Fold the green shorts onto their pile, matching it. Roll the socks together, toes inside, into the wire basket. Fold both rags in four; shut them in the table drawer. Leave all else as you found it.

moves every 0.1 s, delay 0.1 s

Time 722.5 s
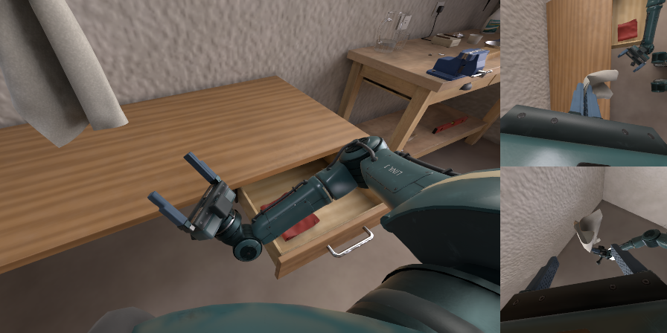C543 R461569320438425523465500406098e557570331 L436479328512583554517552416003e408481244 E471543

R493501497501501504500 L500500500501500500500
R498501499500500501503 L500500500
R500500500
hold
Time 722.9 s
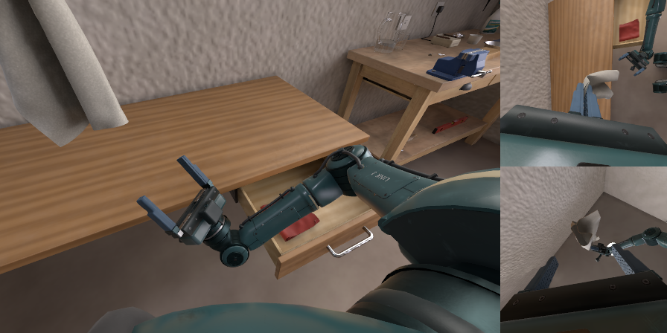C543 R458570319443421523463499407101e551574330 L436479328512582555517553417003e407481243 E471543

hold
hold
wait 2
E509494
E531477
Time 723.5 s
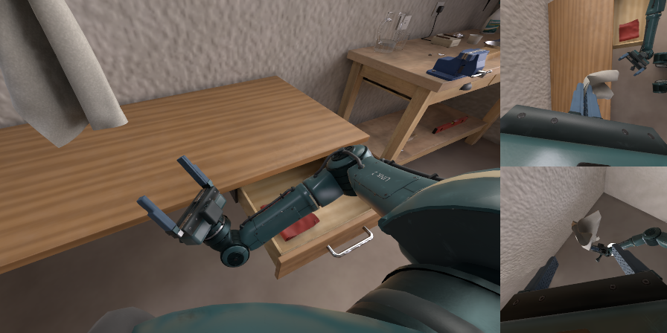C543 R458570319442422523464499407101e551574330 L436479328512582555517553417003e407481243 E471543

E560455
E581439
E582439
E560455
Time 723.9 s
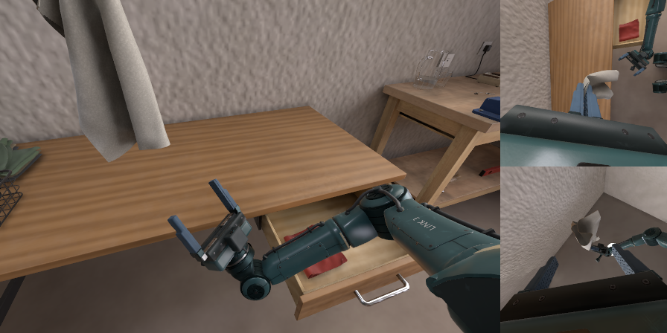C535 R476573324448422534446499416101e569577316 L456482336522583552501553415003e411484259 E482535

hold
hold
hold
hold
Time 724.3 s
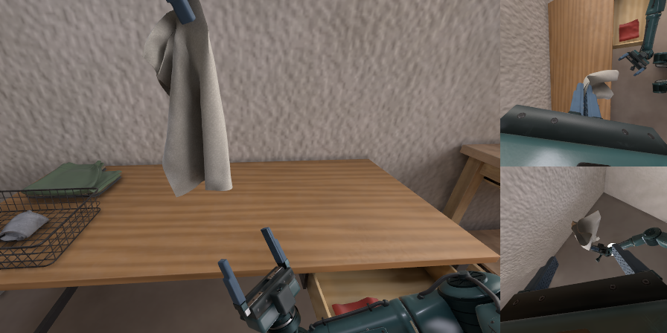C526 R496576325456422544430499428101e586581299 L479485341533583546483553417003e419487275 E494526

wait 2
L500500500500498499500
L500500500498495498500
L500500500497491496500
L500500500496489494500
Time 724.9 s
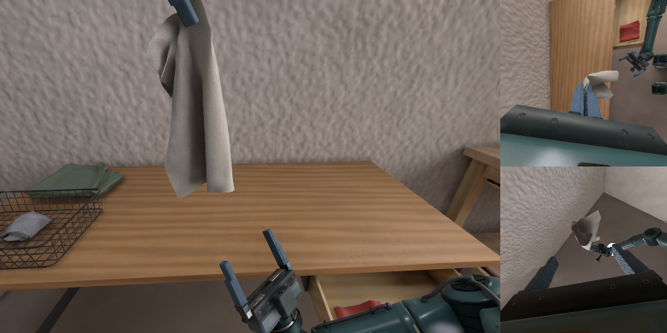C526 R496576325456422544430499429101e586581298 L479485342532583546487552416003e420487275 E494526

L500500500496488494500
L499499500496488494500
L500500500495488494500
L500500501495488494500
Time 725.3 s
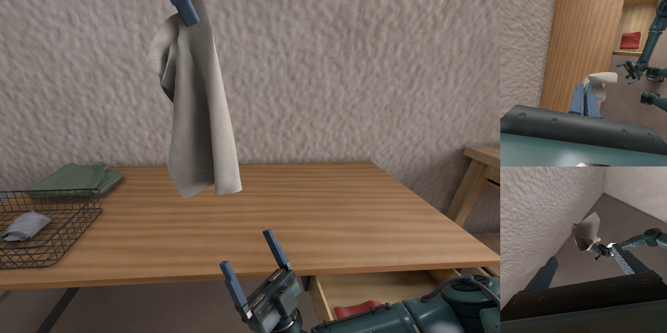C526 R496576325456422544430499429101e586581298 L479485341532583546505547412003e420487274 E494526

L500500501495488494500
L500500500496487494500
L500500500496487494500
L500500500495488494500
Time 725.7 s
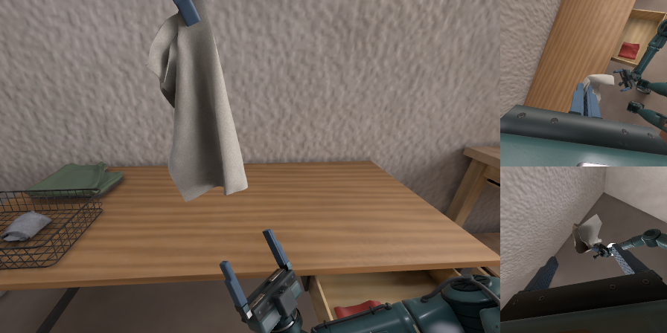C526 R496576325456422544430499429101e586581298 L479485342531583546525540412003e421486274 E494526

L500500500495488494500
L500500500495488494500
L500500500496488494500
L500500500496488494500
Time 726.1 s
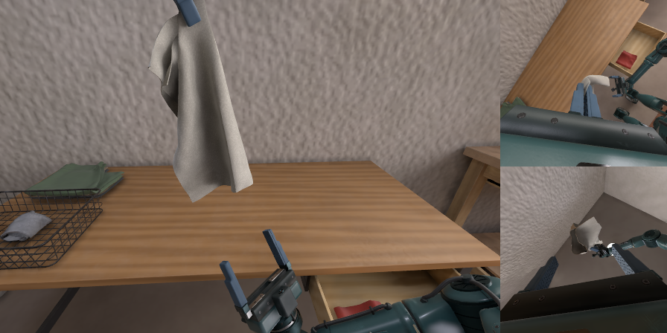C526 R496576325456422544430499429101e586581298 L479485342530584546543531415003e421486274 E494526

L500500500495488494500
L500500500495488494500
L500500500495488494500
L500500500496488494500
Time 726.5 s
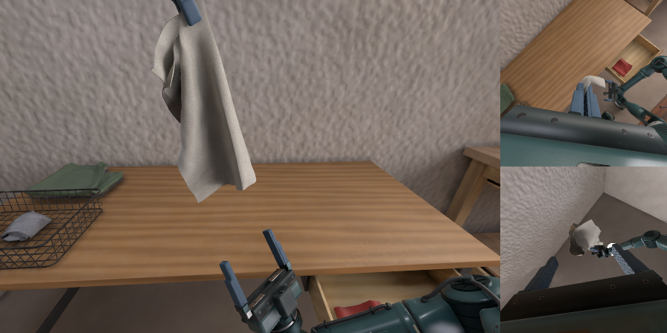C526 R496576325456422544430499429101e586581298 L479485342529584545560520422003e422485274 E494526

L500500500496488494500
L500500500495488494500
L500500500495488494500
L500500500496488495500
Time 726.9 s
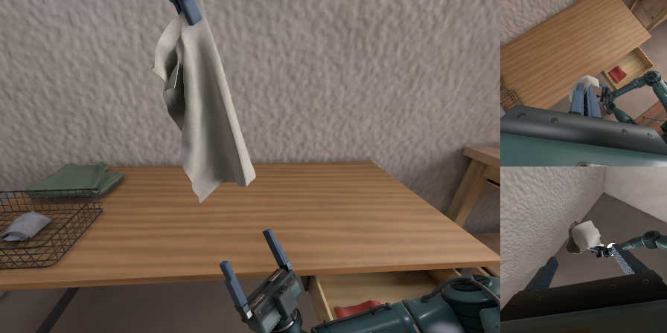C526 R496576325456422544430499429101e586581298 L479485342529585544574510433003e423485273 E494526

L500500500496490495500
L500500500497493496500
L500500500498496498500
L500500500
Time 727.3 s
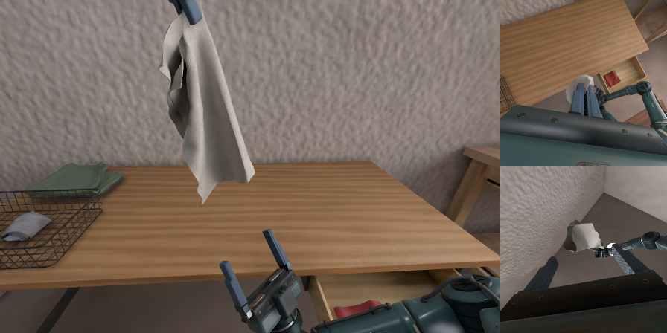C526 R496576325456422544430499429101e586581298 L479485342529585544583501444003e423484273 E494526

hold
hold
hold
hold
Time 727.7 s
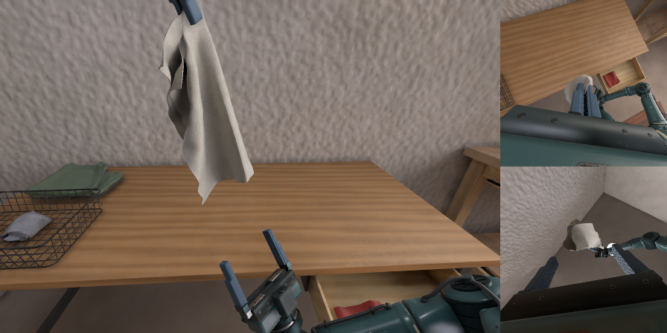C526 R496576325456422544430499429101e586581298 L479485342529585544584500445003e424484273 E494526

hold
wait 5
L500500499498498498500
L501500499496497495500
L502500499493495492500
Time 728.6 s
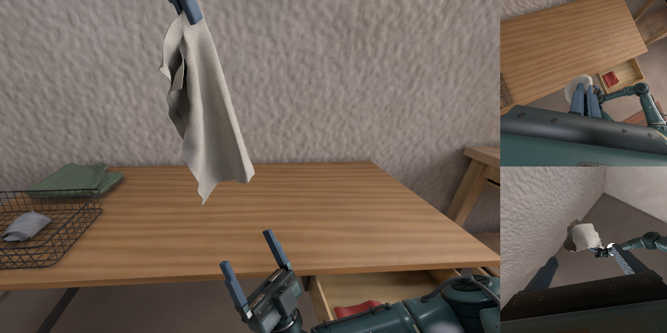C526 R496576325456422544430499429101e586581298 L480485341530586542584497446003e424484273 E494526

L502500498491494491500
L503501497490493490500
L503500498490493489500
L502500498490493489500
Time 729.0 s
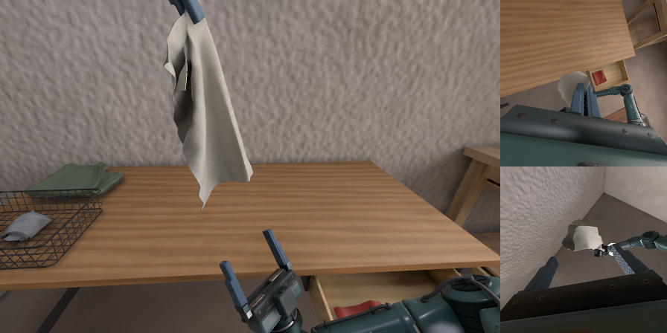C526 R496576325456422544430499429101e586581298 L481485341538586534587480455003e424486275 E494526

L502500498490493489500
L502500498490493489500
L502499498490494490500
L502499498492495491500
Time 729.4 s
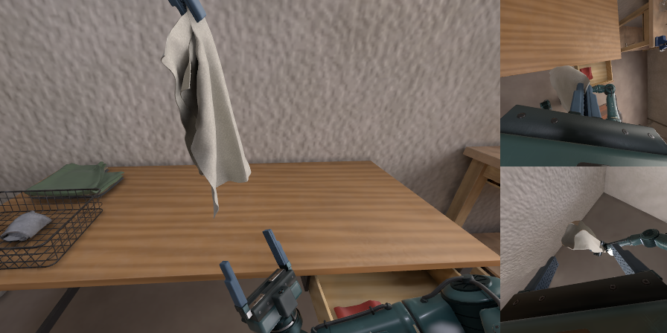C526 R496576325456422544430499429101e586581298 L482485340548584526586460468003e423488277 E494526

L502500499494496494500
L501500499497498497500
hold
hold
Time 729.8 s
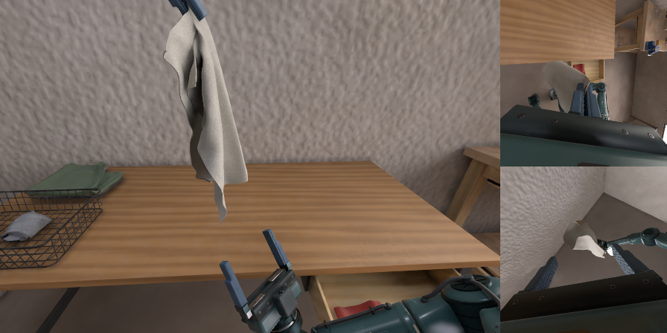C526 R496576325456422544430499429101e586581298 L482485339553582522584452475003e422489278 E494526

hold
hold
hold
hold
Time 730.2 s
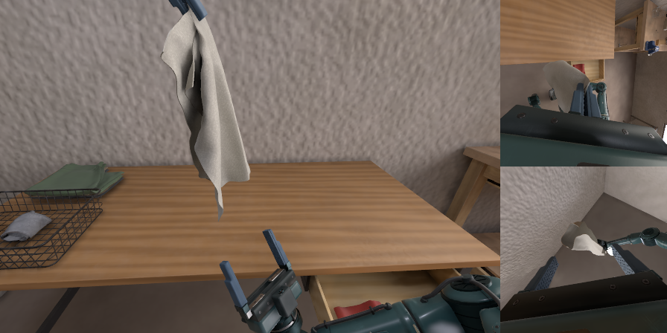C526 R496576325456422544430499429101e586581298 L482485339553582522584452475003e422489278 E494526

hold
hold
hold
hold
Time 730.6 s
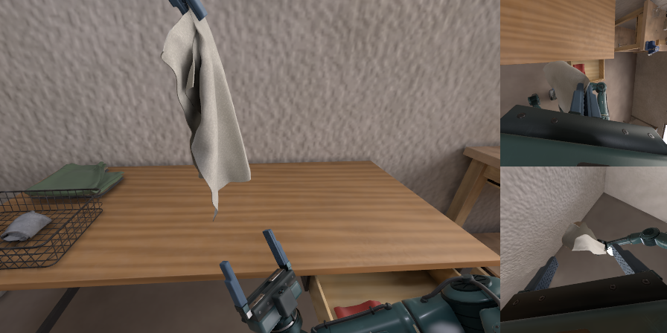C526 R496576325456422544430499429101e586581298 L482485339553582523584452475003e422489278 E494526

hold
hold
hold
hold
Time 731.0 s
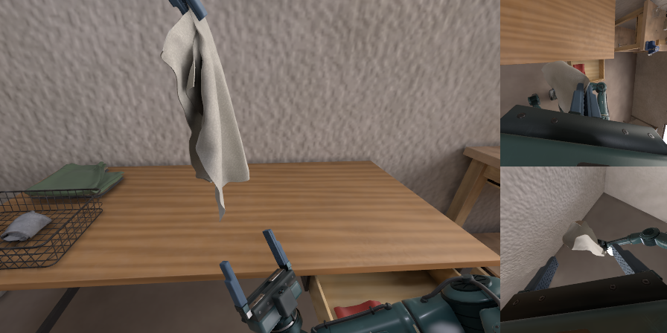C526 R496576325456422544430499429101e586581298 L482485339553582523584452475003e422489278 E494526

hold
hold
hold
hold
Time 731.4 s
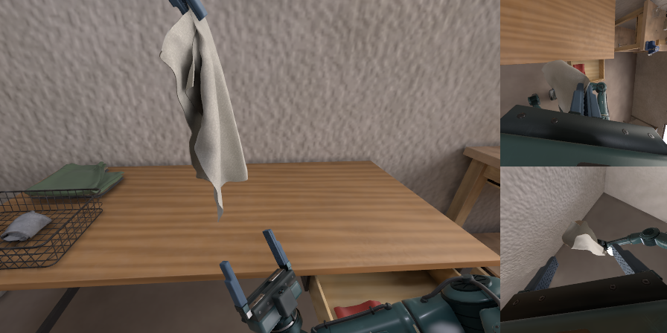C526 R496576325456422544430499429101e586581298 L482485339553582523584452475003e422489278 E494526

hold
hold
hold
hold
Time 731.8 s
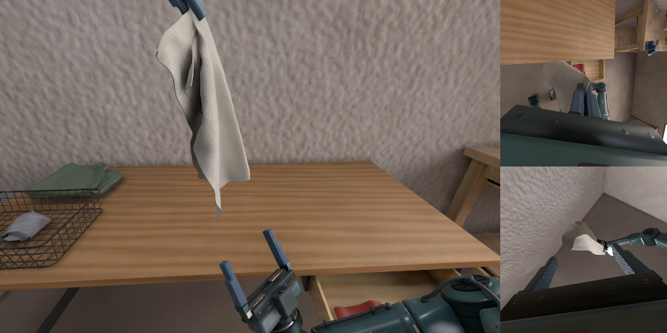C526 R496576325456422544430499429101e586581298 L482485339553582523584452475003e422489278 E494526

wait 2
R501498505501500501496
R503496510503500502488
R504492516505501504500
R504489519505501505492
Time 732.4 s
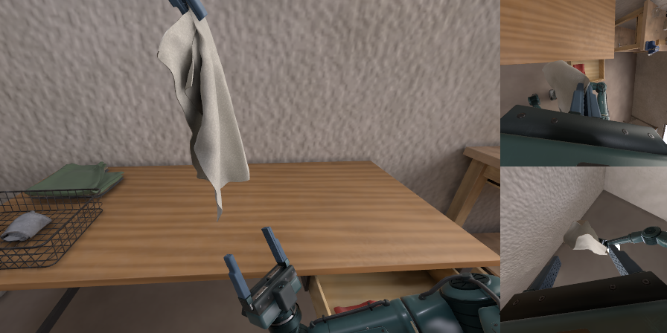C526 R497575328458420542430500429089e586580299 L482485339553582523584452475003e422489278 E494526

R503487520506501506500
R503485520506501506491e489495508
R502483518507501506500e487494509
R501481516507501507493e487495508
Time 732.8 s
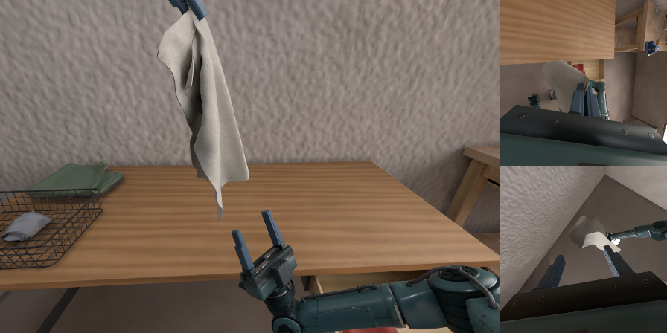C526 R499569336465413535429500430072e582579301 L482485339553582523584452475003e422489278 E494526

R499480514505501505500e489495507 Le500497497
R497478513503501503495e493492506
R495477510e496490506
R493478507500500501497
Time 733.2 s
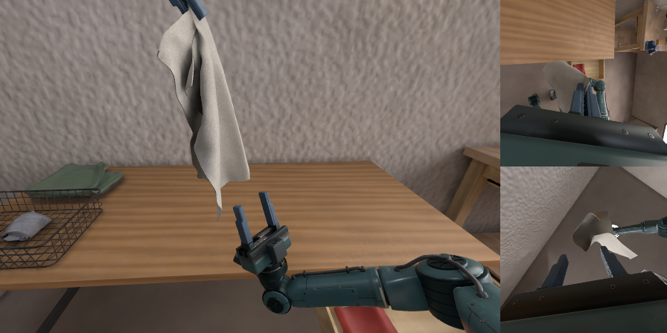C526 R498561342472409529428500431061e577576304 L482485339553582523584452475003e422488277 E494526

R493482505
R495486503
R497493501
hold
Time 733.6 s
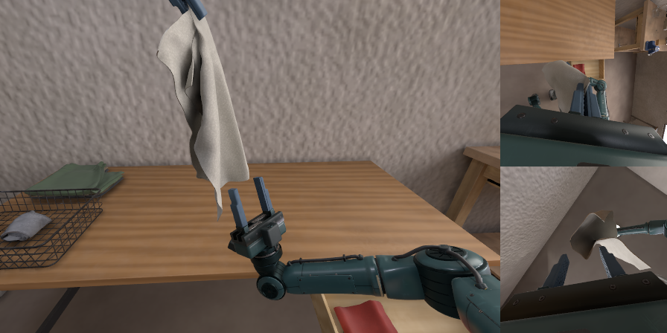C526 R495554344472408529428500431058e576573306 L482485339553582523584452475003e422488277 E494526

hold
hold
R499494501
R498487502
R498484503500501500500
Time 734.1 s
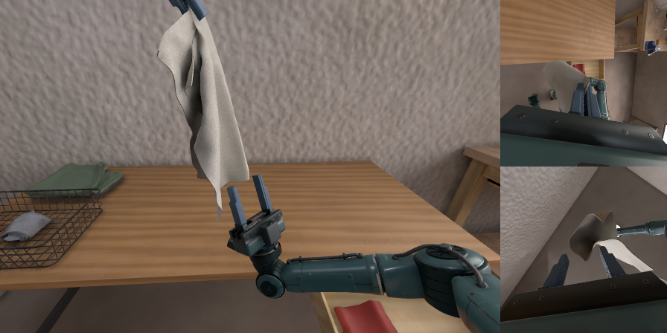C526 R495552344472409529428500431058e576573306 L482485339553582523584452475003e422488277 E494526

R497484503500501499497
R497484502e501490504
R498485502e500490504
R499491502
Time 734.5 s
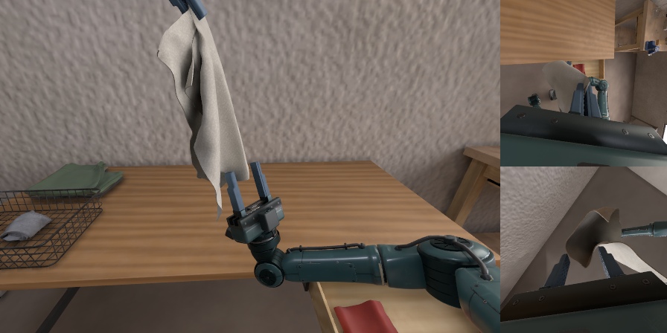C526 R494545346472409529427500431055e577569307 L482485339553582523584452475003e422488277 E494526

hold
R500500500
R500500500500500500490
hold
hold
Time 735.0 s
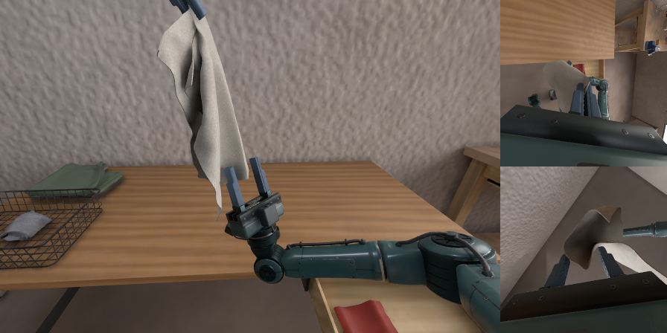C526 R494544346472409529427500431052e577568308 L482485339553582523584452475003e422488277 E494526

hold
R500500500500500500490
hold
R500500500500500500497
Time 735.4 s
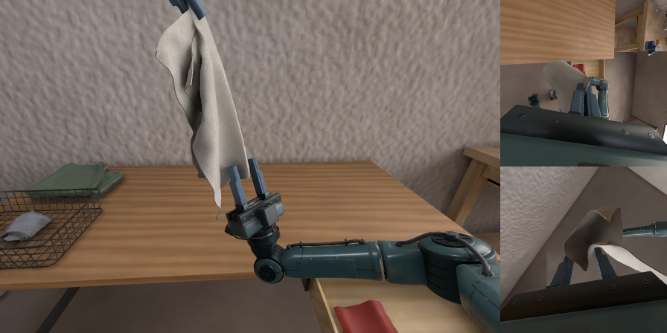C526 R494544346472409530427500431036e577568308 L482485339553582523584452475003e422488277 E494526

R500500499500500500490
R499500500
R497500502500500500497
R496500505500500500490
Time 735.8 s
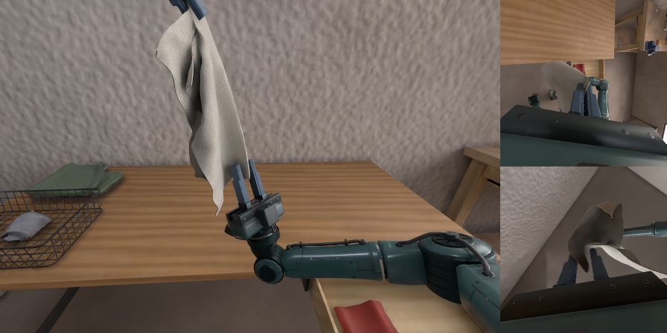C526 R494544346472409530427500431025e577568308 L482485339553582523584452475003e422488277 E494526

R495500506500500500490
R495500506
R494501506
R494501505
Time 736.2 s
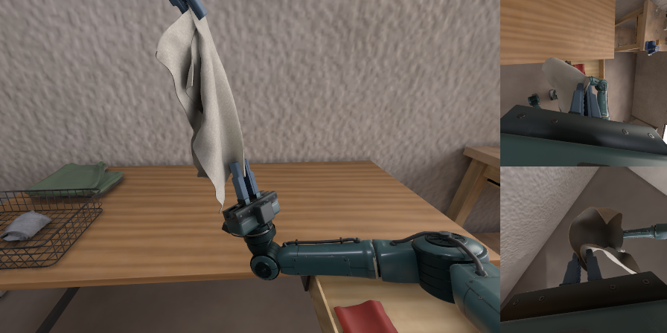C526 R492544348472409529427501431012e575568308 L482485339553582523584452475003e422488277 E494526

hold
R499500501
hold
hold
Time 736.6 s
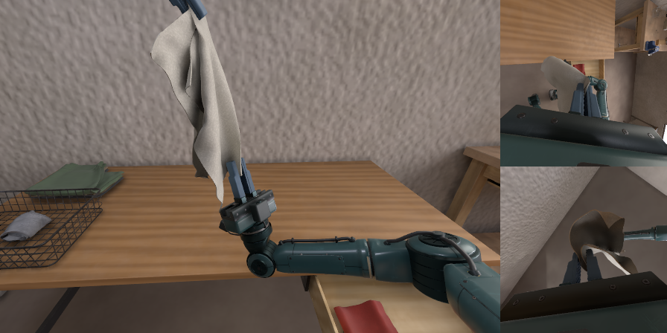C526 R490544349472409529427500431012e573569309 L482485339553582523584452475003e422488277 E494526

hold
hold
hold
hold
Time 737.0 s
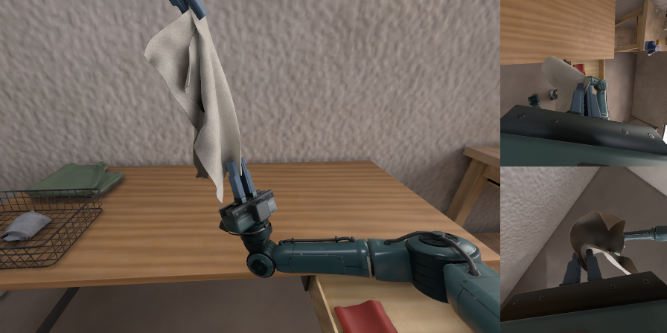C526 R490544350472409530427500431012e573569309 L482485339553582523584452475003e422488277 E494526

hold
hold
hold
R500500501500498500500 L499500500501500501500
R500500501500496500503 L499500501502501502500
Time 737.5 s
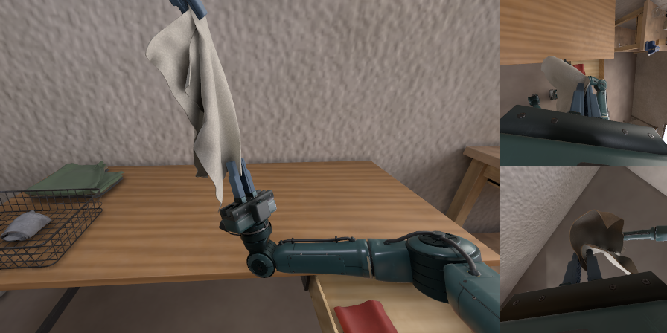C526 R490544350472409529427500431012e573569309 L482485339553582523584452475003e422488277 E494526

R500500500500495500500 L499500501504503504500
R499500500500493500500 L499500501506504506500
R499500500500492500497 L498500501506504507500
R499499500500492500493 L498500501506504507500
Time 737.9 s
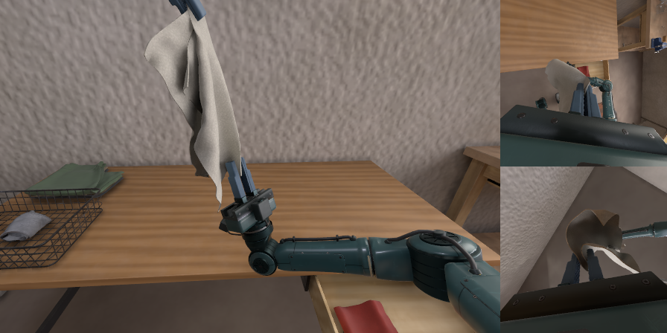C526 R490544350469409527434500425015e573568309 L481485340549583526586460469003e423487277 E494526

R500500500500492500505 L499500501506504506500
R500500501500492500509e500494502 L499500501506504506500
R500500501500493500500 L498500502506504507500
R499500500500493500500 L498500502507504507500
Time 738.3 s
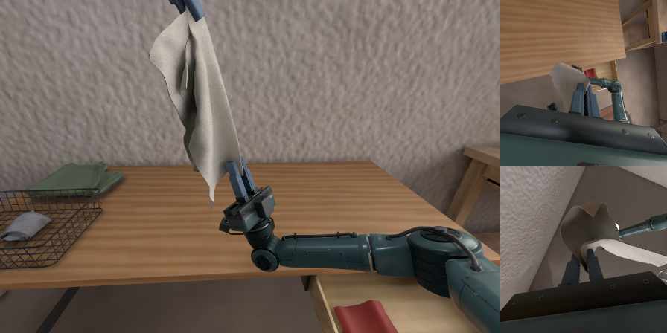C526 R490544350466409523443500418015e573567309 L481485340542585531587471461003e424486276 E494526

R499500500500492500500 L499500501507504507500
R499500500500492500500 L498500501506504506500
R499500500500492500500 L498500501506505506500
R499500500500492500503 L498499502506504507500
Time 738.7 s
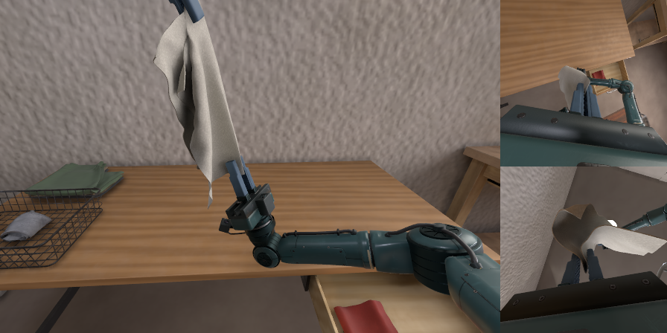C526 R489544350464409520452500412015e573565310 L480485341536586536587483453003e424485274 E494526

R499500500500492500500 L499499502507504507500
R500500500500493500500 L499500501506504507500
R500500500500494500497 L499500501505504505500
R499500500500495500500 L499500501504503504500
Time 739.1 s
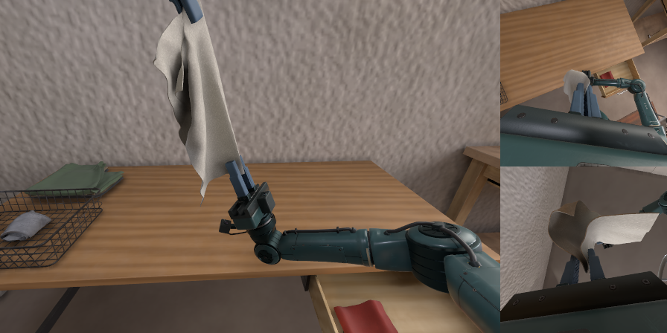C526 R489544350462409516462500407017e573565310 L480485341530586542585496447003e424484273 E494526

hold
hold
hold
hold
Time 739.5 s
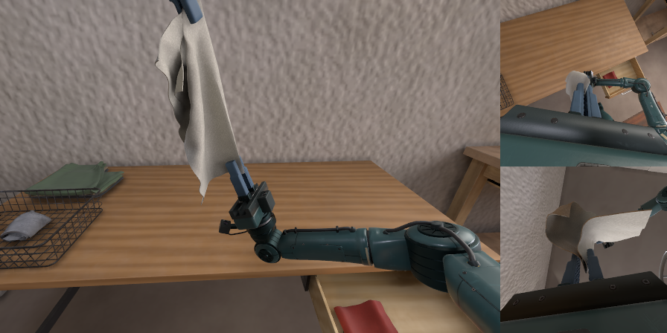C526 R489544350462409514465500406015e572565310 L479485342529585544584500445003e424484273 E494526

R501500500500500500503
hold
R500500500
R500500500500500500497
